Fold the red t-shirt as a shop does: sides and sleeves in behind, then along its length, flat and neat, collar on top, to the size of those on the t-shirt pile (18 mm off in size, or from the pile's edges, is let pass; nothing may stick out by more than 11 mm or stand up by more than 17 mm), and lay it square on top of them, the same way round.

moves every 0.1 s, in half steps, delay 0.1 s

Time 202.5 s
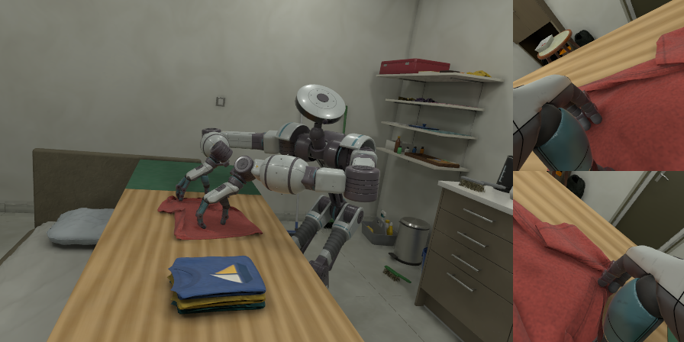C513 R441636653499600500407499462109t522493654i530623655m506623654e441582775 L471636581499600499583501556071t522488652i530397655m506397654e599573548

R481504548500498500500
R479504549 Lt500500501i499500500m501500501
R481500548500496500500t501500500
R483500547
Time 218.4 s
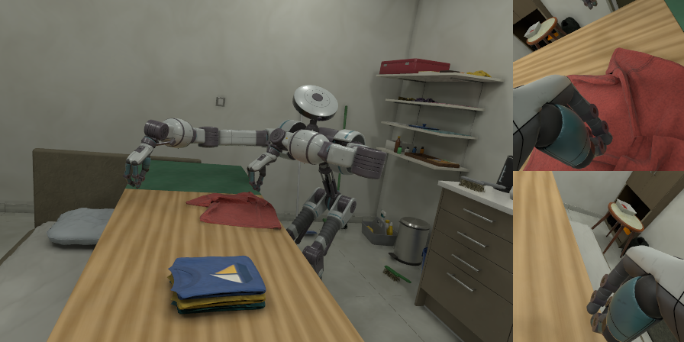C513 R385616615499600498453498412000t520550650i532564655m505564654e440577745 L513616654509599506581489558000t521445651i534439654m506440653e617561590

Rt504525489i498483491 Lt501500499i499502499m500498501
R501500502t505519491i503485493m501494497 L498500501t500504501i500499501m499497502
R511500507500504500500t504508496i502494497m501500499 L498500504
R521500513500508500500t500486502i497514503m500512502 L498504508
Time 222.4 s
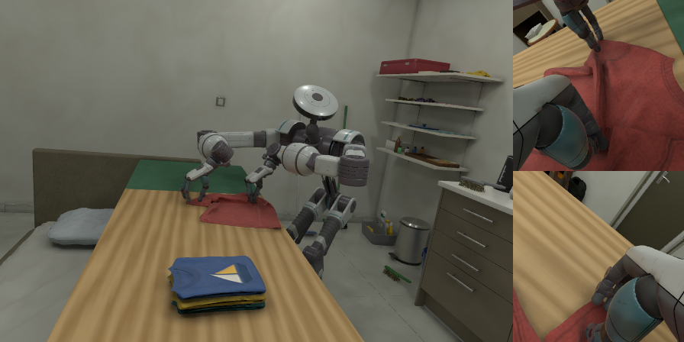C513 R443635643499600500407498463029t521533653i530582654m505582655e436585765 L510634666504600503580494560000t514440648i527444652m503435655e604571592

R500508500 L500506500498500501500t510479491i501516492
R500504500
hold
Lt508480490
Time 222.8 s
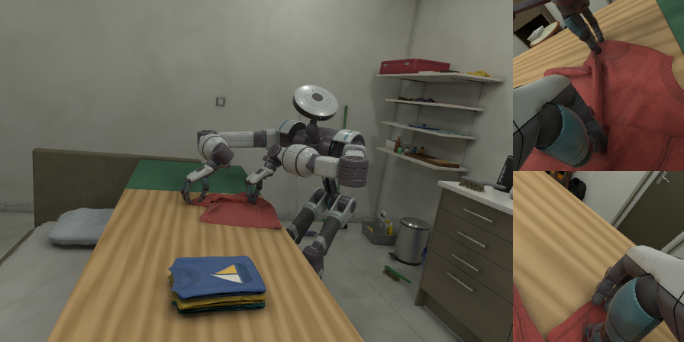C513 R443637643498600499407498462028t521533653i530582654m505582655e436585766 L510636666503600502580496560000t517439648i530444652m506434655e604572592

hold
R500504500501500502500m501500499
Rt500502500i500497500m501496499
R503504501t500504500i500496500m500495500
R505504502i500496500
R505504502t500504500i500496500m500496500
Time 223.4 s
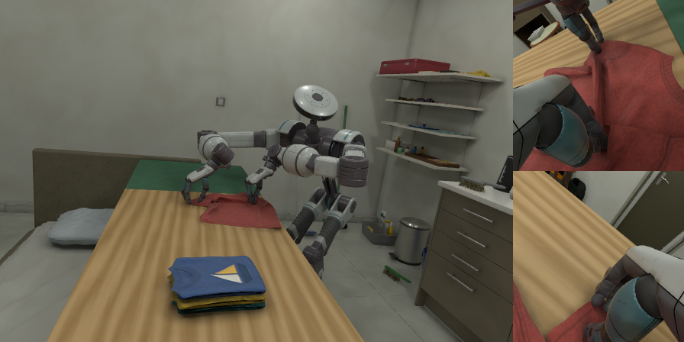C513 R443637643498600499407497462024t521535653i530580654m506579654e436585765 L510636666503600502580496560000t517439648i530444652m506434655e604572592

R506504503t500503500i500496500m500495500
R506504503t500503500i500495500m500495500
R506504503t500503500i500495500m500495500
R508504502t500503501i500495500m500495500
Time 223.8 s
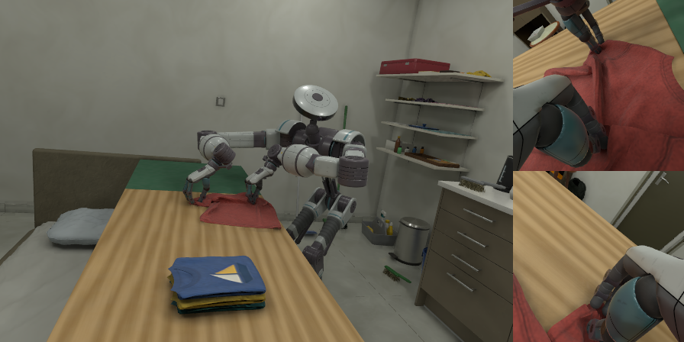C513 R445637644497600499407497462014t521540653i530575655m506573655e436585765 L510636666503600502580496560000t517439648i530444652m506434655e604572592

R508504502i500495500m500495500
R505504502t500503501i500495500m500495500
R504504502t500504500i500495500m500495500
Rt500504500i500494500m500494500
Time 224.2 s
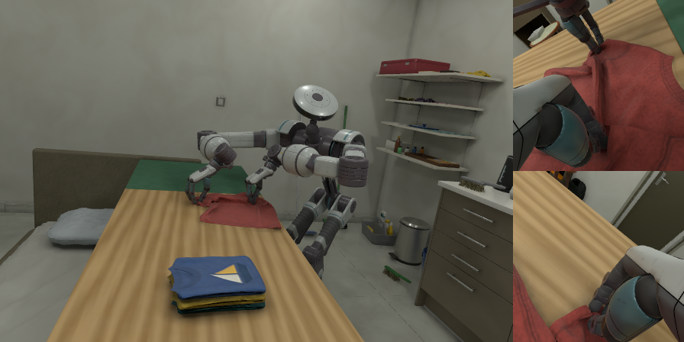C513 R446637644497600499407497462003t521545653i530569655m506568655e436585765 L510636666503600502580496560000t517439648i530444652m506434655e604572592

Rt500505500i500494500m500494500
Rt500505500i500494499
Rt500506500
Rt501509497i500493497m500496498
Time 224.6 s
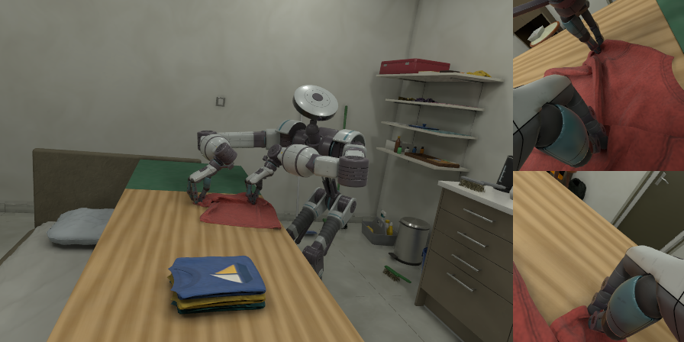C513 R446636644497600499407497462000t521547654i530564655m506562655e436585766 L510636666503600502580496560000t517439648i530444652m506434655e604572592

Rt502522492i499485494m501492496
Rt504533485i498479490m501488493
Rt505537483i498477489m502487493
hold
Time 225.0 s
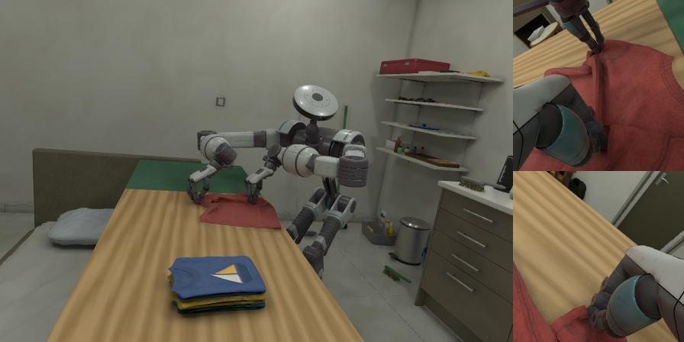C513 R446637644497600499407497462000t521550654i531560654m504561655e436585766 L510636666503600502580496560000t517439648i530444652m506434655e604572592

hold
hold
hold
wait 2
R499504498t503534485i498479490m496488493
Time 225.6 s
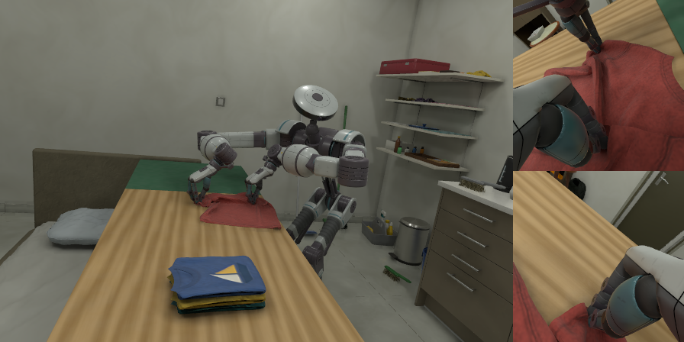C513 R446637644497600499407497462000t522549654i530561654m511562656e436585766 L510636666503600502580496560000t517439648i530444652m506434655e604572592

Rt501516492i499496498m496498496
R496504498498500501500t500491499i500516502m497516499
R495504498t500482500i501523501m499523500
R495502498499500503500t500477501i500522500m499521500
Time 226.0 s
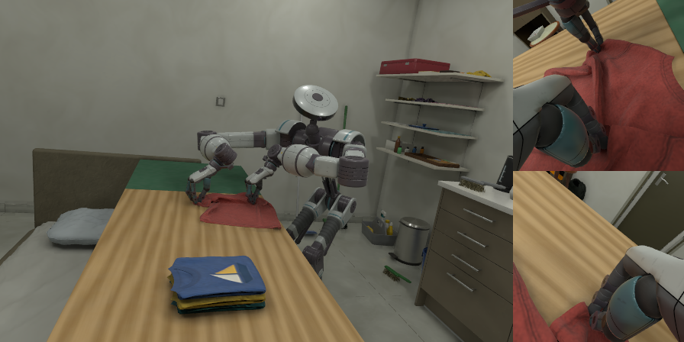C513 R446637644497600499407497462002t521547652i530568655m506571654e436586765 L510636666503600502580496560000t517439648i530444652m506434655e604572592

R495502498t500480500i499520498m500511500
R495504498t500486500i499511498
R495504498499500503500t500490500i500502500
Rt500500501i500501501
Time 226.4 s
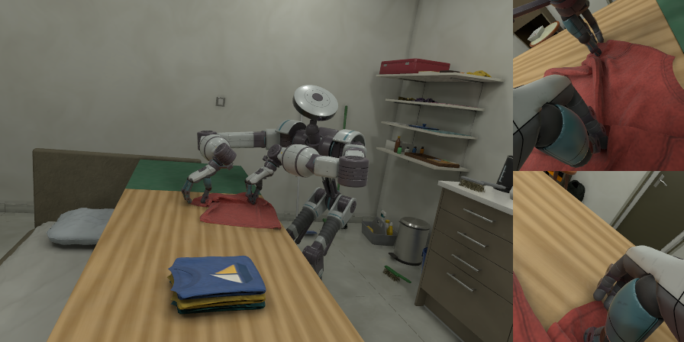C513 R445637644496600498407496462042t521526652i530591653m506586654e436586766 L510636666503600502580496560000t517439648i530444652m506434655e604572592

R497504499t501515499i500494500m500497499
Rt502529494i500487497m500493498
Rt503536489i500480495m500489497
R499502498t502522493i500487497
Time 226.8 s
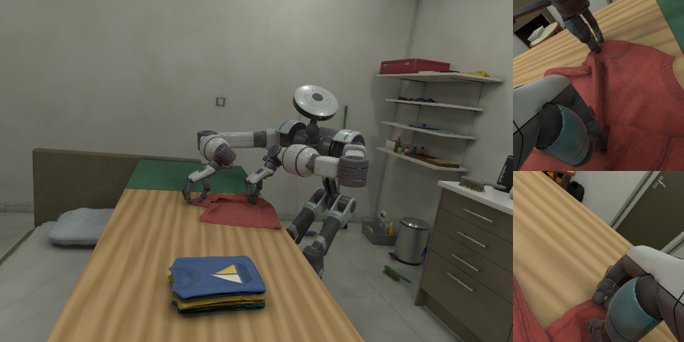C513 R444637644495600498407495462014t523546649i530580652m506581653e436586766 L510636666503600502580496560000t517439648i530444652m506434655e604572592

Rt500504500i500497500m500496500
Rt499492505i500503502
Rt499490505i500504502m500501502
Rt499491504m500500502
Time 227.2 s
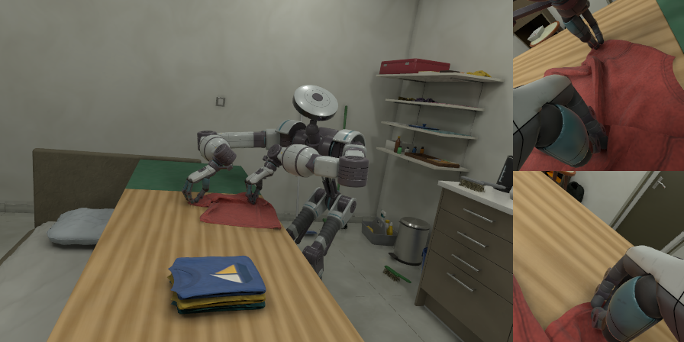C513 R444637644495600498407495462001t523554648i530575652m506576652e436586766 L510636666503600502580496560000t517439648i530444652m506434655e604572592

Rt499494502i500503501
Rt499495502i500502501
Ri500502501
Rt500496501
hold
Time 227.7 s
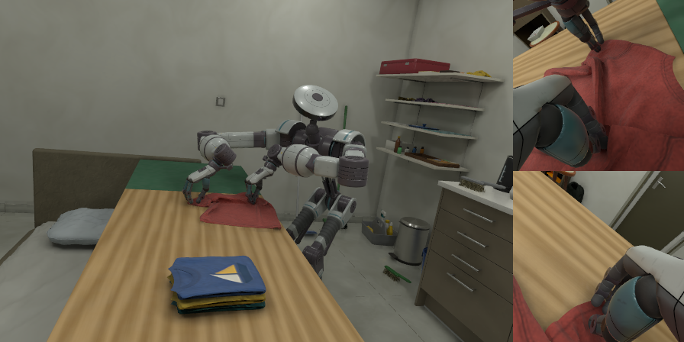C513 R444637643495600498407494462012t522545652i530579654m506576654e436586766 L510636666503600502580496560000t517439648i530444652m506434655e604572592

Rt500497501i500501500
hold
hold
hold
Rt500497501
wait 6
R501498502i500501500
R504494502
R505490504499500498500
R505488504501500497500
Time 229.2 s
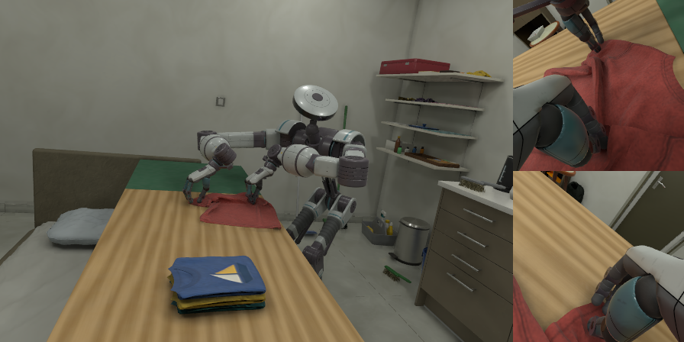C513 R444636644495600498407495462015t522542653i530581654m506576654e436586766 L510636666503600502580496560000t517439648i530444652m506434655e604572592

R502492503t500493500m500505500
Rt500490500i500503500m500509500
Rt500490500i500505500m500510500
hold
